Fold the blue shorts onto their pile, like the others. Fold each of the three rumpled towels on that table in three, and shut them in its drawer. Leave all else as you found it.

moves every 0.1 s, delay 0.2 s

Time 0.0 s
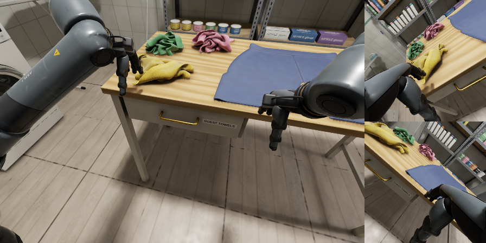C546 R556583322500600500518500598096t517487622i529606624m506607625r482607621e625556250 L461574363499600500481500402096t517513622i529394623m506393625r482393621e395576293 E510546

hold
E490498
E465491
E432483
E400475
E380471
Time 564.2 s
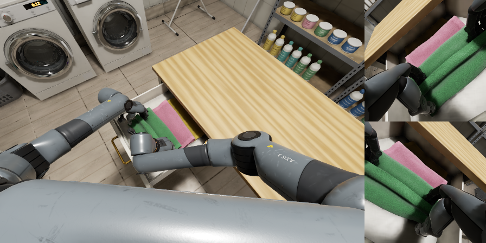C562 R475693311480597486580525555054t516512624i527582625m506582625r484582621e543603281 L445692354480597486420476445054t516488624i527418625m506418625r484418621e405603272 E505562

hold
hold
hold
hold
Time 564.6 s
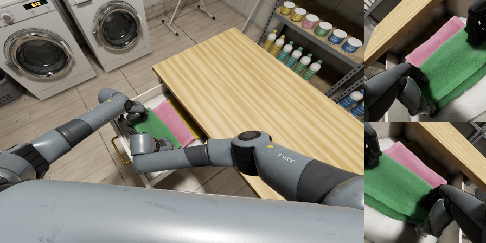C562 R475693311480597486580525555054t516511624i527582625m506582625r484582621e543603281 L445692354480597486420476445054t516488623i527418625m506418625r484418621e405603272 E505562

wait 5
R500501499
hold
hold
R500501500
hold
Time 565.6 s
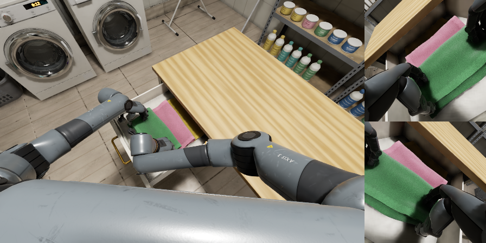C562 R475693311480597486580525555054t516511624i527582625m506582625r484582621e543603281 L445692354480597486420476445054t516488623i527418625m506418625r484418621e405603272 E505562

R500501499
R500501500
R502501502
R504501503
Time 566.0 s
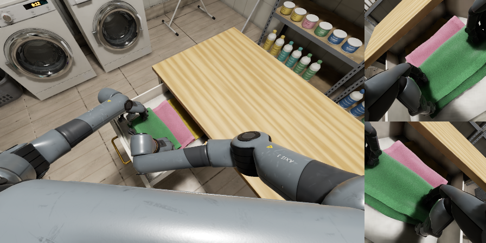C562 R475694311480597486580525555054t516511624i527582625m506582625r484582621e543604281 L445692354480597486420476445054t516488623i527418625m506418625r484418621e405603272 E505562

R505501503
R505501503
R505501503
R505501503
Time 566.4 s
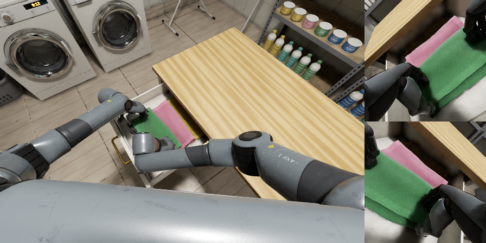C562 R477694312480597486580525555054t516511624i527582625m506582625r484582621e544604281 L445692354480597486420476445054t516488623i527418625m506418625r484418621e405603272 E505562

R505501503
R504500503
R502500502
hold
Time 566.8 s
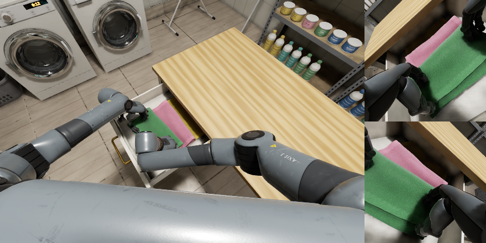C562 R479695313480597486580525555054t516511624i527582624m506582625r484582621e546604281 L445692354480597486420476445054t516488623i527418625m506418625r484418621e405603272 E505562

hold
R500494500 L501493501
R501486500 L502485501
R502477501 L502477501
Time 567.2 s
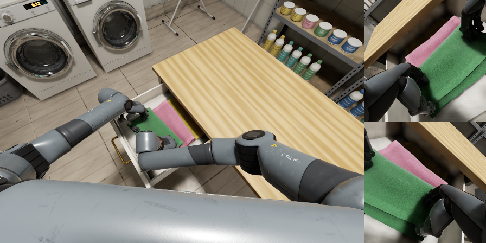C562 R479694313480597486580525555054t516511624i527582624m506582625r484582621e546603282 L445691354480597486420476445054t516488623i527418625m506418625r484418621e405603272 E505562

R502469501501500500500 L502471501
R504462501502497499500e517490513 L501467500502499497500
R507458501502493498500e519486515 L500465498503499495500
R511457502501492498500e521485514 L498466496503500494500
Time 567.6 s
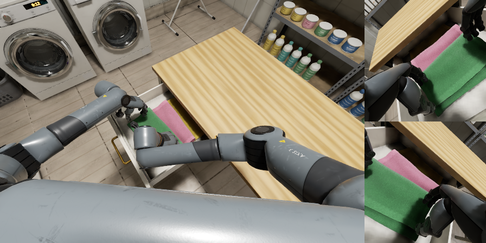C562 R480683314480597487580524556054t516511624i527582625m506582625r484582621e551602284 L445680354480597487420477445054t516488623i527418625m506418625r484418621e401600271 E505562

R516458502501492497500e523485513 L497469495504500494500
R519462503502492497500e524485512 L497475494504500494500
R520465504503492497500 L497481493504500494500t500498500i500502500m500502500r500502500
R522470504503492497500 L497488493504499494500t501496500m500501500
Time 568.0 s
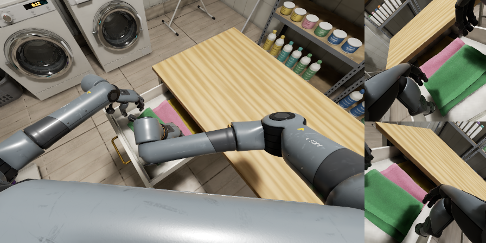C562 R485665315485598487573520565054t516511624i527582625m506582625r484582621e560596290 L445667353489599493419487443054t516488623i527418625m506418625r484418621e394596266 E505562

R523473504504491497500 L496492493504498494500t500497500i500502500m500502500
R525474505505491497500 L496493492504497495500t500497500i500502500r500503500
R528475505505492497500e528479505 L496493491504497495500t501490499i500506499m500504499r500505500
R530476505504492497500 L496494491505497495500t500497500i500504500m500505500
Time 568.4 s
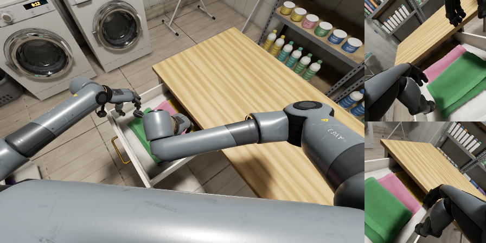C562 R495651317490599492565513575054t516511624i527582625m506582625r484582621e571589293 L443661350498600499419498441049t517486624i527420625m506419625r484420621e389593259 E505562

R531477506504492496500 L495494491505497495500t500495500i500503500m500502500r500505500
R534478507505492496500 L494495490504497495500t500488498i499507499m500505499
R536479507505491497500 L494495489504498494500t500497500i500504500m500504500r500504500
R539480508505491497500e539471488 L494496488504498494500m500504500
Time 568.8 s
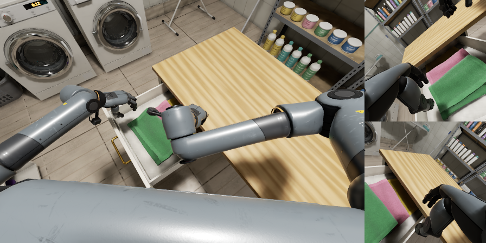C562 R509641319496600498555504583054t516511624i527582625m506582625r484582621e584580294 L442659346506600506422508438040t517480623i526424624m506423624r485425621e386591250 E505562

R541481508505492497500e539469484 L494496488504497495500t500503501i500502501m500504501r500504500
R543484508505492497500e540469477 L494497488505497495500i500500501m500499500
R545486509505492497500e539468471 L493498487505497495500t500493499i500504500m500501500r500504500
R547488510505492497500 L492498487504497495500t500499500i500502500m500502500r500502500
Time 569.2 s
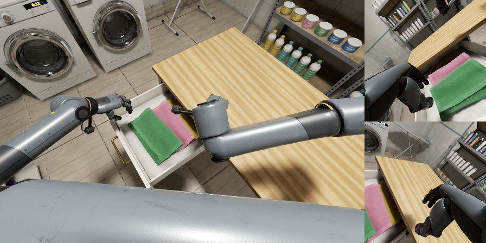C562 R526632323500600505544495590054t516511624i527582625m506582625r484582621e601568289 L439657341514598513426519436031t517477623i526429625m506428624r485429621e384589242 E505562

R548490510504492497500 L492498487504497495500t500498500m500501500r500503500
R545493509504493497500 L493499487504498495500t501491498i499507498m500504499
R541495508504494498500 L493500488503498496500t500498500i500504500m500504500r500503500
R532498507503495498500 L494501491502499497500
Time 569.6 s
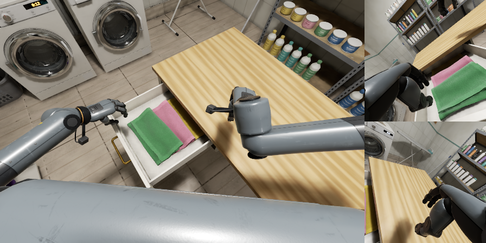C562 R547627328503599512532487594054t516511624i527582625m506582625r484582621e618555273 L436656336521596520431529434027t517474623i525431625m506429624r486432621e382586233 E505562

R522499505502497499500 L496500494502499498500m500504501
R511500503 Lt500499500i500501500m500499500
Lt500501501i500499500m500502500
Lt500498500i500502500
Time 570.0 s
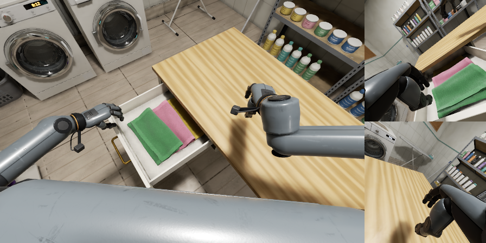C562 R559626330504599516526483595054t516511624i527582625m506582625r484582621e624547260 L434656333524594524433535434020t517471623i525435625m506434625r486435621e382584228 E505562

Lt500494499i500504499m500503499
L499501499t500499500i500501500m500501500
L496502494501501499500t500501500i500499500
L492503489503501497500t500502501i500499501m500502501r500502500
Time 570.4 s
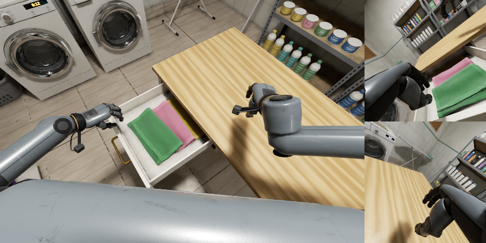C562 R559626330504599516526483595054t516511624i527582625m506582625r484582621e625547259 L434656332525594524433534434015t517468623i525438624m506435624r486435621e382584227 E505562

L486506483505502494500t500499500i500501500m500501500
L482510476506503493500t500499500m500502500
L480514472507504491500t500497499i500502499r500503500
L480519470509505490500t500492498i500505499m500503499r500504500
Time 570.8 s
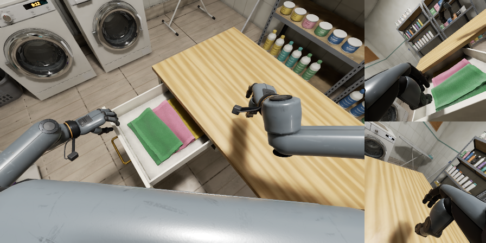C562 R559626330504599516526483595054t516511624i527582625m506582625r484582621e624547259 L430658327531591529434542438016t517469623i525437625m506437625r486436621e385586221 E505562

L482523471510505489500t500497500i500503500m500504500
L485525474509505489500t500496499i500502499m500502499r500503500
L488529475507505491500t500504502i500499501m500501501
L490534476505504493500t500499501i500502501m500503500r500503500
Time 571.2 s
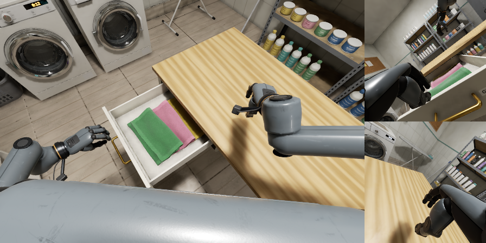C562 R559626330504599516526483595054t516511624i527582625m506582625r484582621e624547260 L422666315547579538439561450007t517464622i525441624m506440624r486440621e398597212 E505562

L493539478504504493500r500502500
L496541482504505494500i500501500m500501500
L501538489503504496500t501491497i500505498m500503499e505513535
L505532495t500499500i500501500m500501500
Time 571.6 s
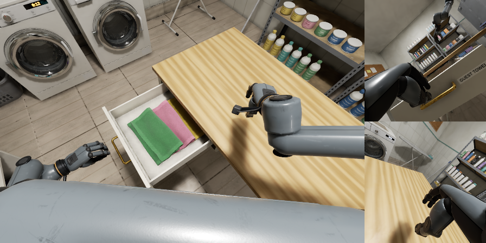C562 R559626330504599516526483595054t516511624i527582625m506582625r484582621e625547260 L419678306557570542443571458006t517464624i524442625m506442624r486443621e405606218 E505562

L506524499
L506517501
L503509501
Lt500501500
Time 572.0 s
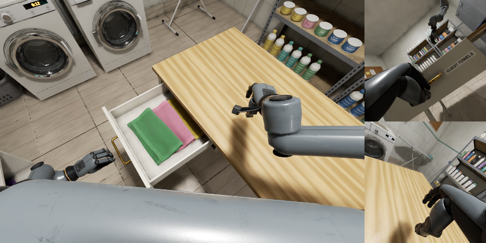C562 R559626330504599516526483595054t516511624i527582625m506582625r484582621e625547259 L421693304562566542445575463002t517462623i524443625m506444624r487443621e408611231 E505562

hold
hold
L500500500
hold
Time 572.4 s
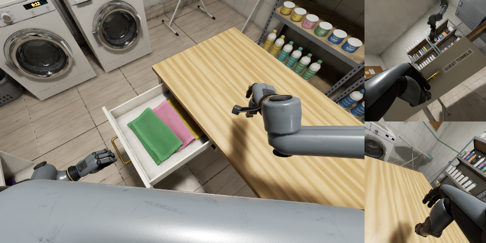C562 R559626330504599516526483595054t516511624i527582625m506582625r484582621e625547259 L422694304561567542445574462003t517463623i524443625m506444624r487443621e409612234 E505562

L502500501
L504500503
L505500504
L506500504
L507500505
